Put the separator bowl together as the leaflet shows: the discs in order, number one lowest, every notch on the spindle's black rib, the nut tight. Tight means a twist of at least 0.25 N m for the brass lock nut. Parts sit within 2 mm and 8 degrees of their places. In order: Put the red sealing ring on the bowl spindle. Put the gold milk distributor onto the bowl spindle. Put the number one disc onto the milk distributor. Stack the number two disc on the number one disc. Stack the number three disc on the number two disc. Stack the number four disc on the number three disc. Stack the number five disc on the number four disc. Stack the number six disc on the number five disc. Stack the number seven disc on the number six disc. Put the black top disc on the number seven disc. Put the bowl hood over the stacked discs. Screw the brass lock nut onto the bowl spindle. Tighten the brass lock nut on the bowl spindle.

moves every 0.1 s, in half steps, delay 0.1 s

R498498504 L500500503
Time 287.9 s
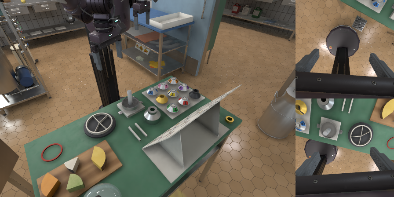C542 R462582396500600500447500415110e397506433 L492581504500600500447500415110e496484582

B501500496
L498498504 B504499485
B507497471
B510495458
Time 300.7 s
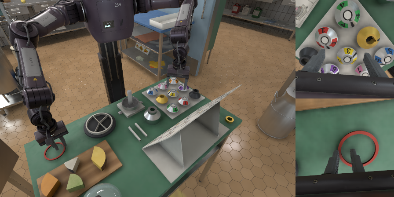C542 R400665350500600500420500441024e376560412 L541640429500600500402500522084e554543498

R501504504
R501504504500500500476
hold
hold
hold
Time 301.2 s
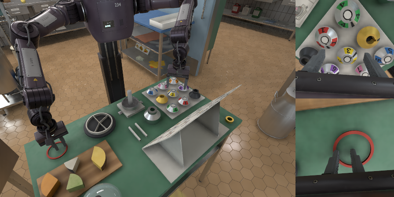C542 R400666350501600500419500441024e376560412 L541640429500600500402500522084e554543498

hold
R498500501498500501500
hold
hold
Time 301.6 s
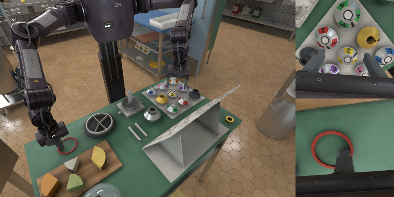C542 R400667350500600500420500441000e376560412 L541640429500600500402500522084e554543498

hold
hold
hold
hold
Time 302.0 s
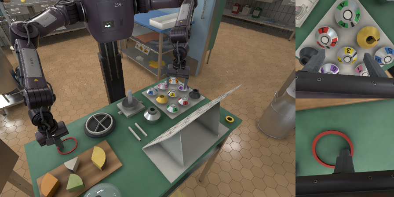C542 R400666350500600500419500441000e376560413 L541640429500600500402500522084e554543498

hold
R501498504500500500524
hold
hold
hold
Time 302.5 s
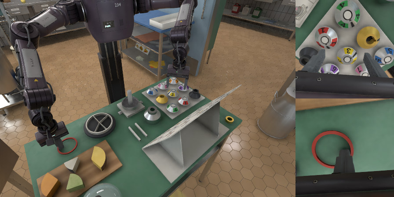C542 R400666350500600500419500441006e376560412 L541640429500600500402500522084e554543498

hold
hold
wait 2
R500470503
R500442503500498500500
